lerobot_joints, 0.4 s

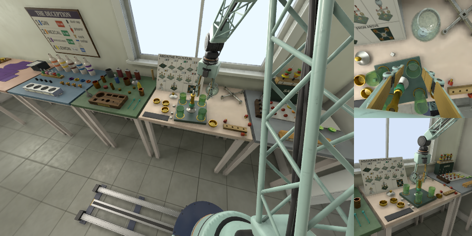R joints -16 36 98 0 46 31, 789 216 120, 0 0 -100, -26 -97 0, 68. Torso joints 32. Base. Camera 56 229 659, 64 16 -75, 25 -97 0
{"j1.pos": -15.9, "j2.pos": 36.5, "j3.pos": 98.0, "j4.pos": 0.1, "j5.pos": 45.8, "j6.pos": 30.7, "grip.pos": 38, "t1.pos": 32.3, "forward.pos": 0.0, "left.pos": 0.0, "turn_left.pos": 0.0}

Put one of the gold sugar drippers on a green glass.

{"j1.pos": -16.9, "j2.pos": 32.0, "j3.pos": 94.8, "j4.pos": 0.0, "j5.pos": 53.2, "j6.pos": 29.7, "grip.pos": 38, "t1.pos": 32.4, "forward.pos": 0.1, "left.pos": -0.1, "turn_left.pos": 0.0}
